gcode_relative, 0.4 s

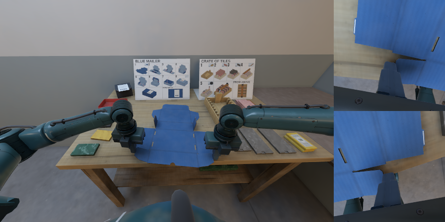R 387 -164 30, -2 -3 -100, 1 -100 3, 0. L 383 181 30, 0 1 -100, 1 -100 -1, 0. Base. Head 6 37. Camera 116 9 454, 79 8 -60, 10 -99 0

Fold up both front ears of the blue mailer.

T1 G91 G1 X0.1 Y10.5 Z18.6 A0.0 B0.0 C0.0 S0.4
T2 G91 G1 X-0.1 Y-10.8 Z18.5
